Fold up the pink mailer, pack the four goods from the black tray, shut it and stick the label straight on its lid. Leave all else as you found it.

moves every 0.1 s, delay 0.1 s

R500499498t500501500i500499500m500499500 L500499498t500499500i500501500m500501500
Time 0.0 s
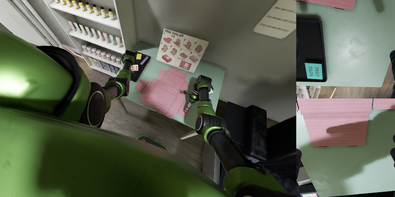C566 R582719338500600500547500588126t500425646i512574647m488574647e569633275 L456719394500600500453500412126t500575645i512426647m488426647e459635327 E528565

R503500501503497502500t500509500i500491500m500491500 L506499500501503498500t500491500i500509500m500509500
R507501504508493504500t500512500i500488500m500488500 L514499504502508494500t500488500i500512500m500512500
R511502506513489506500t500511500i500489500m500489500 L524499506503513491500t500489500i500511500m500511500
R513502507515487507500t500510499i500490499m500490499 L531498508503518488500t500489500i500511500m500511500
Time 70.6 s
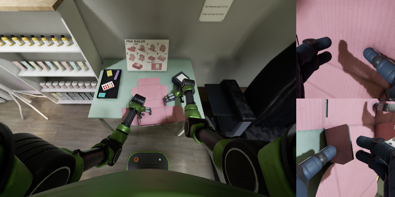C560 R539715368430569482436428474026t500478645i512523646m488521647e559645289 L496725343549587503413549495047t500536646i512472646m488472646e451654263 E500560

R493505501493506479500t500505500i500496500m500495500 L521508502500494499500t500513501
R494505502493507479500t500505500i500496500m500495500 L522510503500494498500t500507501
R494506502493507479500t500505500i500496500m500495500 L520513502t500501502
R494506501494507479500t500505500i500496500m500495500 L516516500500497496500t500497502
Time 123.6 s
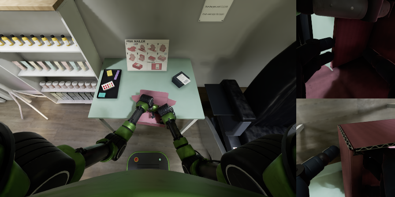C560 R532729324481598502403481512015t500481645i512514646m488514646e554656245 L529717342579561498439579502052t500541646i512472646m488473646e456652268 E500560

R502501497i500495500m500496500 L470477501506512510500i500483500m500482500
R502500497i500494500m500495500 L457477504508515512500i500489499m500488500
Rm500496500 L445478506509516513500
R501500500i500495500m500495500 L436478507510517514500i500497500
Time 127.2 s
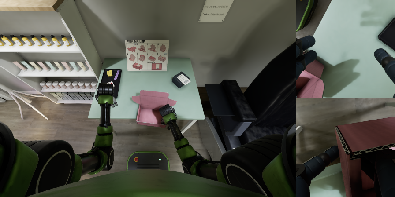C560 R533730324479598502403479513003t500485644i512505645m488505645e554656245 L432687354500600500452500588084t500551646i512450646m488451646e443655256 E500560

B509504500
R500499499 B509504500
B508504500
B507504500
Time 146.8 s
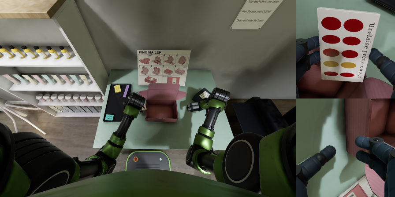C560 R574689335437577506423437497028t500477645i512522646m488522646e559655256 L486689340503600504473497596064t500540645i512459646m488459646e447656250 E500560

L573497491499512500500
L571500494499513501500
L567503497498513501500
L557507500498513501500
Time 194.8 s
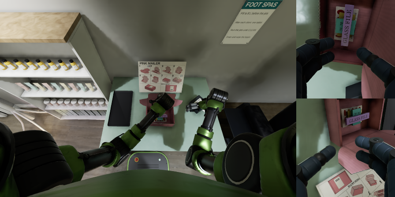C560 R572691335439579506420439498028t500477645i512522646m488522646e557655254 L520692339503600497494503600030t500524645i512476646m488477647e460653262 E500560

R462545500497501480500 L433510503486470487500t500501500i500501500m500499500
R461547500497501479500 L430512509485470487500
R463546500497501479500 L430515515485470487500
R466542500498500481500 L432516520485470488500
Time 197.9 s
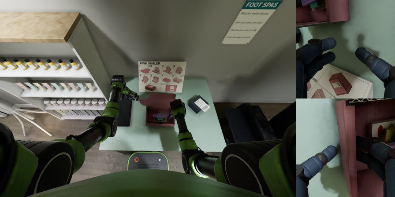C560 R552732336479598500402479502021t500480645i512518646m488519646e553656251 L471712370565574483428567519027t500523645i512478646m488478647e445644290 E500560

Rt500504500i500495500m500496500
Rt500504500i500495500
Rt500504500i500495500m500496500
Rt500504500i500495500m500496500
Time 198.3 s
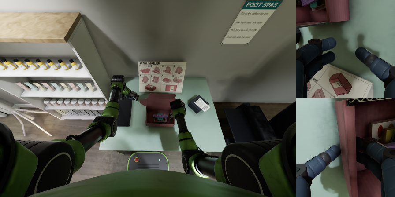C560 R552732336479598500402479502012t500485645i512513647m488515646e553656251 L471712370565574483428567519027t500523645i512478646m488478647e445644290 E500560

Rt500504501i500500499
Rt500504500i500501499m500496500
Rt500499500m500496500
Rt500506497i500493498m500496498
Rt500518490i500484494m500487494
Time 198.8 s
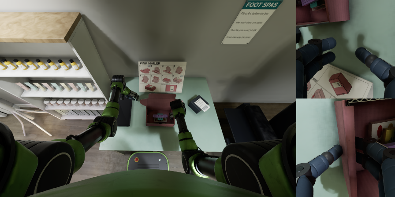C560 R552732336479598500402479502008t500488646i512514646m488513647e553656251 L471712370565574483428567519027t500523645i512478646m488478647e445644290 E500560

Rt500529483i500476489m500479489
Rt500530481i500476488m500477488
Rt500528482i500476488
Rt500527483 L501499499
L505499498
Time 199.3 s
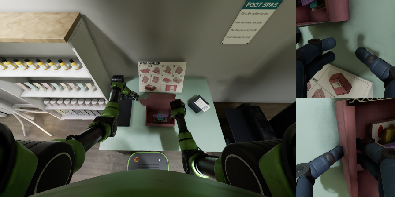C560 R552732336479598500402479502003t500491643i512511646m488511646e553656251 L471712370565574483428567519027t500523645i512478646m488478647e445644290 E500560

L509499498
L513499498
L515499498
L516499498
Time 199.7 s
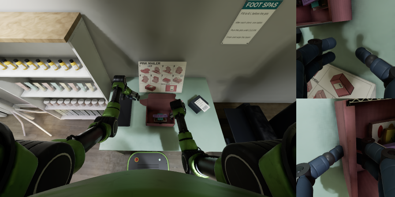C560 R552732336479598500402479502003t500491643i512511646m488511646e553656251 L474712369565574483428567519027t500523645i512478646m488478647e446644290 E500560

L516499498
R500502499 L515499498
R500504499 L515499497
R500507499
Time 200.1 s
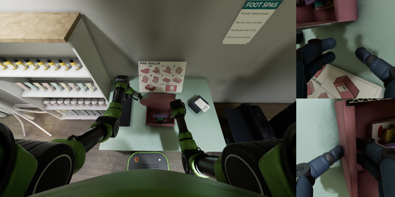C560 R552732336479598500402479502003t500491643i512511646m488511645e553656251 L479711369565574483428567519027t500523645i512478646m488478647e448644290 E500560

R500510499 L506499497
R500514499 L500500493500499500500
R500517499t500526485i500475487m500476488 L497500487500498500500
R500517499t500526485i500475488m500477489 L495500482500496500500
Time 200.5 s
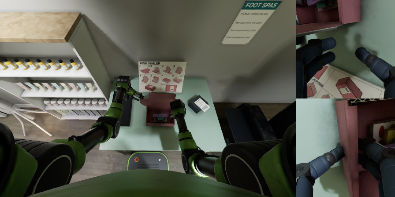C560 R553734337479598501402479502002t500493642i512512646m488512646e554656253 L481712368565574483428567519027t500523645i512478646m488478647e449645289 E500560

R499517499 L496500480500495500500
R499517498 L497501479499495500500
R498517498 L499501479499494500500
R498517498 L501502479499494500500
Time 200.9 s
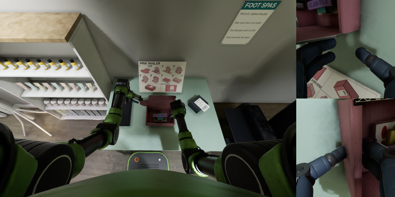C560 R553734337479598501402479502001t500495640i512514646m488514646e554656254 L480712362565575487427567515027t500523645i512478646m488478647e447649282 E500560

R498517498 L503502479500494500500
R497517498t500521489i500472487m500474488 L506502478500493499500i500499501
L509502479500491499500i500498501
L513502479500488498500
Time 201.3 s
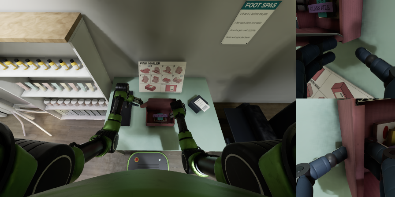C560 R553735337479598501402479502001t500496639i512514647m488514646e554656254 L481712355566574492426567509027t500523645i512480646m488478647e447652273 E500560

L516502481499486497500
L513502486499489497500i500496501
Li500495501
L504501498500497499500
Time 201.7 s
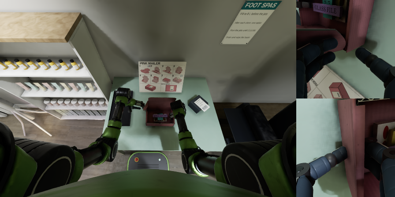C560 R553735337479598501402479502001t500496639i512514647m488514646e554656254 L485713350569573501427569499027t500523645i512480646m488478647e447654266 E500560

Li500495501
Li500495501
hold
hold
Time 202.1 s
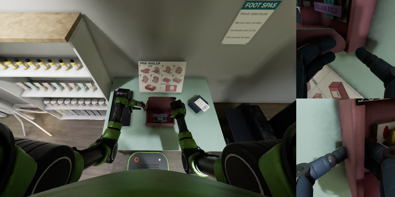C560 R553735337479598501402479502001t500496639i512514647m488514646e554656254 L485713350569572501428569498028t500523645i512478646m488478647e447654265 E500560

hold
L509501495500493499500
L517502490500484498500
L523502489500476498500
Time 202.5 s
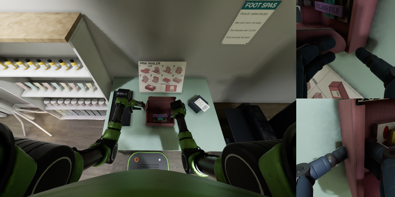C560 R553735337479598501402479502001t500496639i512514647m488514646e554656254 L486713350569572504428569496028t500523645i512478646m488478647e447654265 E500560

L524500490501472499500i500497501
L522499487500476499500i500497501
L519499484500482500500
L517499485500486500500i500498501
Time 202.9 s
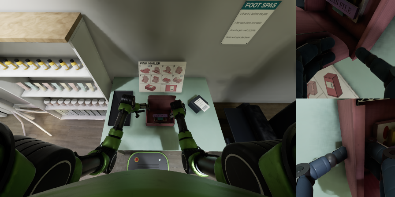C560 R553735337479598501402479502001t500496639i512514647m488514646e554656254 L494713345566571524433570476029t500523645i512476647m488478647e446656254 E500560

L517500490500485500500
L520499498500479500500i500499500
L524499506500472499500i500500501
L527499512500467499500i500502499
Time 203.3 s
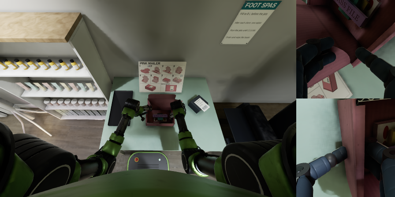C560 R553735338479598501402479502001t500496639i512514647m488514646e554656254 L500712344559571538440570462028t500523645i512475648m488479646e445656250 E500560

L526500516500466500500i500503499
L522500521500471500500
L517500524500479500500m500498501
L510500520500488500500
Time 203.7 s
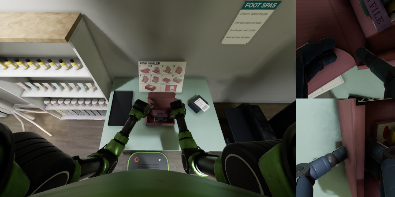C560 R553735338479598501402479502001t500496639i512514647m488514646e553656254 L506712349544571555455571445027t500523645i512478647m488480646e448656254 E500560

hold
Lm500496502
Lm500495502
hold
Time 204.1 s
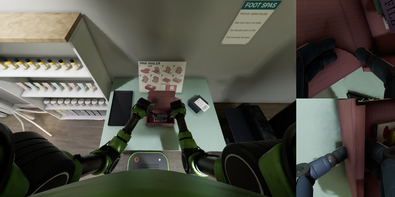C560 R553735337479598501402479502001t500496639i512514647m488514646e553656254 L508712352541571558458571443026t500523645i512478647m488481646e449655256 E500560

Lm500494501
hold
hold
Lm500494501
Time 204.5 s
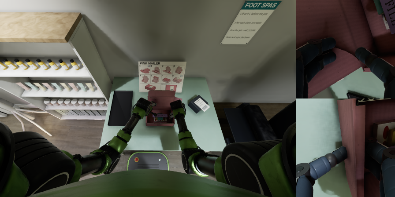C560 R553735338479598501402479502001t500496639i512514647m488514646e553656254 L508712352541571558458571443027t500523645i512478647m488479647e449655256 E500560

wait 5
Lm500495500
hold
hold
L500501500
L497501493500503500500
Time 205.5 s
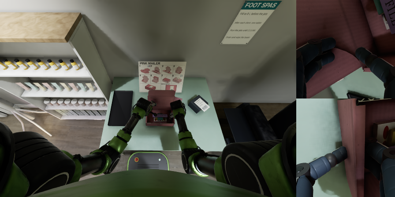C560 R553735338479598501402479502001t500496639i512514647m488514646e553656254 L508712352541571558458571443028t500523645i512478647m488477646e449655256 E500560

L493501485499508500500m500497501
L486501481499517500500
L481502482499525500500m500499501
L476502485500531500500m500500501
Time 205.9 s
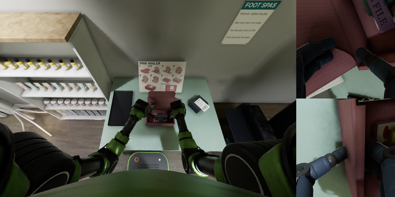C560 R553735338479598501402479502001t500496639i512514647m488514646e553656254 L505712348547571552452571448029t500523645i512478647m488475647e447656253 E500560

L475503487500533500500m500501501
L477503493500529500500
L480503500500523500500m500502500
L482503509500516500500
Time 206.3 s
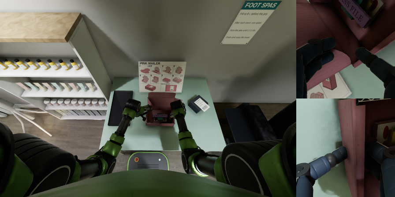C560 R553735338479598501402479502001t500496639i512514647m488514646e554656254 L498712343563571532437571468029t500523645i512478647m488476648e445656250 E500560

L484502516500512500500m500502499
L482502517500516501500
L480502513500522501500
L478501511499525502500
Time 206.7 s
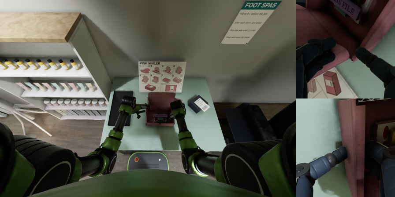C560 R553735338479598501402479502001t500496639i512514647m488514646e553656254 L493713347567571523433571478028t500523645i512478647m488478647e446656254 E500560

L477501508499524503500
L481502502499518505500
L486505493499511508500
L492507481499506514500
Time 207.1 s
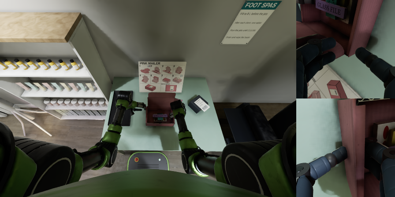C560 R553735337479598501402479502001t500496639i512514647m488514646e554656254 L486713348568573506427568494028t500523645i512478647m488478647e446655261 E500560

L497509473499504520500
L505509468499503525500
L513508469499504527500
L522508474499504527500
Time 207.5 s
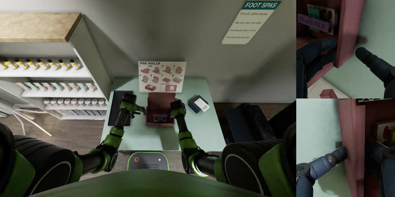C560 R553735338479598501402479502001t500496639i512514647m488514646e554656254 L486716338548588502412548498028t500523645i512478647m488478647e447655257 E500560

L527508481500504526500
L527510489500503521500
L522513496500502516500
L514519500500501510500
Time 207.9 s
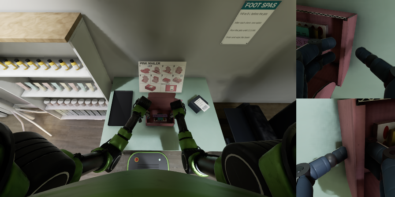C560 R553735337479598501402479502001t500496639i512514647m488514646e553656254 L492719333527596500404527501028t500523645i512478647m488478647e451655258 E500560

L507527501
L502533501
L500535501
L500526501
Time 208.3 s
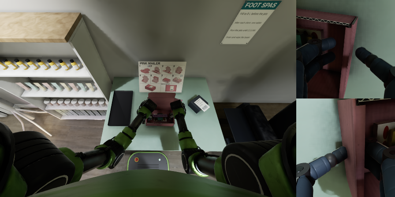C560 R553735337479598501402479502001t500496639i512514647m488514646e553656254 L495729333520598500402520501028t500523645i512478647m488478647e455654262 E500560

hold
hold
hold
hold
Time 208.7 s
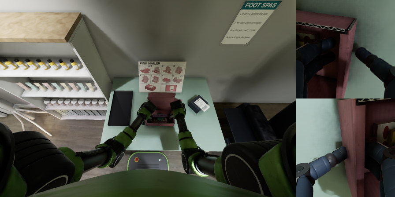C560 R553735337479598501402479502001t500496639i512514647m488514646e553656254 L495732333520598500402520501028t500523645i512478647m488478647e455654263 E500560

hold
hold
L499501502
L499502503
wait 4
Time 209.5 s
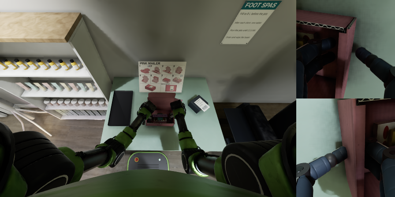C560 R553735337479598501402479502001t500496639i512514647m488514646e553656254 L495732333521598500402520501028t500523645i512478647m488478647e455654263 E500560

R497508498t500512495i500484494m500485494 Lt500496501i500505500m500505500
R497503498t500501500i500498500m500498500
R497501498t500499500i500501500m500501500 Lt500496500i500505500m500505500
R497499498t500498500i500502500m500502500 Lt500494500i500505500m500505500
Rt500497500i500503500m500503500 Lt500494500i500505500m500505500
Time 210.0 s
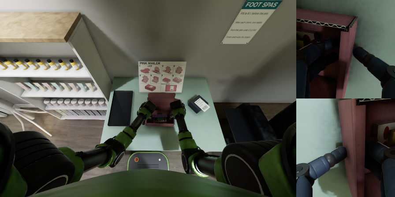C560 R552735336479598500402479502005t500494639i512516647m488516647e553656253 L495732333520598500402520501019t500519646i512483647m488483647e455654262 E500560

R499495498t500493502i500506500m500505500 Lt500495500i500505500m500505500
R499484498t500487504i500505499 Lt500501500i500506500m500505500
R500473499t500484505 Li500506500m500505500
R500465499t500490504 Li500506500m500505500
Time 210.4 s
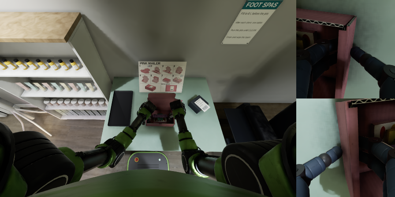C560 R552732336479598500402479502020t500484642i512521647m488521647e553656252 L495732332520598500402520501010t500516646i512489647m488488647e455654262 E500560

R500465500t500496502 Li500501500m500506500
R503470502500500502500 L500503499t500498499i500502499m500503499
R508476506501499505500 L499505499t500486494i500510495m500509495
R517479512501498510500 L499508499t500475487i500519490m500518490
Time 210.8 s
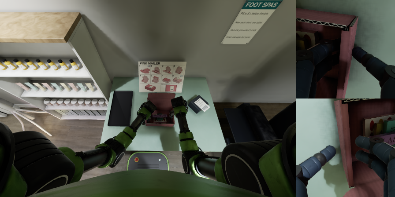C560 R553721337478597501403478502027t500477645i512522646m488522647e553656250 L495733332520598500402520501006t500516645i512492646m488493646e455654262 E500560

R526480518502496514500 L499511499t500469481i500525486m500524486
R539481522502494519500 L500513499t500471483
R549483525502492522500 L500516499t500472485
R552488528501491522500 Lt500472484i500524487
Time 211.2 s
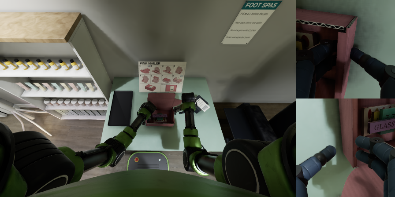C560 R563715344460592500409460496027t500477645i512522646m488522647e556655258 L495734334521598501402521501002t500512642i512493646m488493646e456654264 E500560

R549491530500490521500 Lt500473485
R539495534498490518500
R529496538497491515500
R517496542497491511500
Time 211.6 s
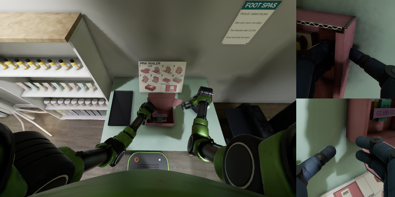C560 R576713354441581494420441487027t500477645i512522646m488522647e565651275 L495735334520598501402520501002t500511641i512492646m488492646e455654264 E500560

R509496543497492509500
R502496538497494506500
R497496531498496504500
R489497520
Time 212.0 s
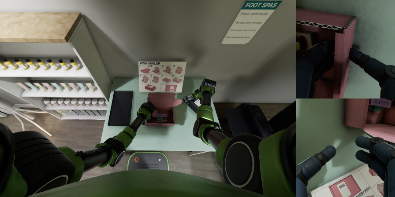C560 R577712366435575486427434484027t500477645i512522646m488522647e571642291 L494735333520598500402520501002t500510641i512492646m488491646e455654263 E500560

R481498511
R473500504
R470500500
R478500494500501500500 L501513499
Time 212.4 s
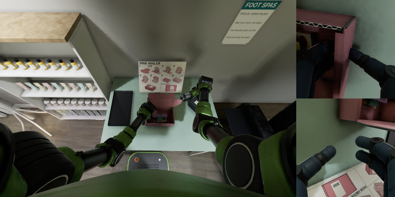C560 R570711368435575485427433483027t500477645i512522646m488522647e569642293 L494735334520598501402520501002t500510641i512492646m488491646e455654264 E500560

R489500488500502500500 L501514499
R498501482500504500500 L502515499
R502501480500505500500 L502516499
R502501479499505501500 L502517499
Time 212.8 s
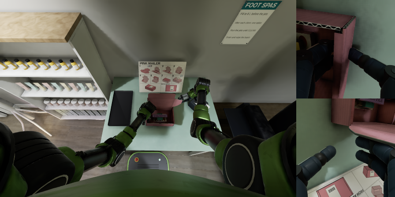C560 R568711364435575488426434486027t500477645i512522646m488522647e567646287 L494735334520598501402520501001t500510641i512491646m488491646e456654264 E500560

R500501479499506501500 L502517499
R498502478500506501500
R496503478500506500500 Lt500477489
R493503479500507501500i500501501
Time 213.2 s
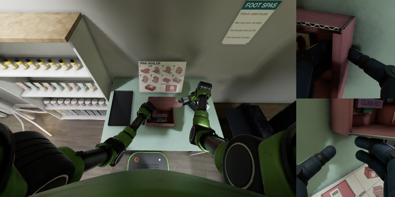C560 R568711358434575492426433490027t500477645i512521646m488522647e566649281 L494736334521598501402521501001t500509640i512490646m488490646e456654264 E500560

R490503480499509501500
R486503480499512502500
R484503482500514503500i500504502
R487503487500511502500
